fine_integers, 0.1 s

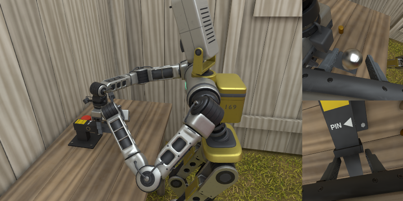R 509 12 96, 2 1 -100, -13 -99 -1, 60. L 414 24 157, 4 -76 -65, -100 -4 -1, 66. Base. Camera 172 907 729, 9 -88 -47, -100 -9 -3
50874,1238,9597,-31283,2067,-296,5957,41434,2446,15743,17418,-16906,8187,6627,0,0,0

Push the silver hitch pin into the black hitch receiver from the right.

50881,1184,11600,-31246,1996,-275,5957,41324,3945,16995,17421,-16906,8179,6627,-13,0,-1
